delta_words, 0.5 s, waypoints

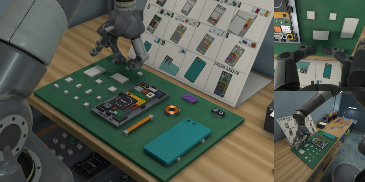R -42 638 1106, 0 100 -1, -70 0 71, 13, tips 0 -19 158, 30 119 162, 0 17 160, -30 125 157. Base. Camera 692, -1 55 83, 100 2 0

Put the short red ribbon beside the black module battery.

R left 37 down 5 away 77 tipaway 0t500500500i500502497m500500500r500500501 B500500500
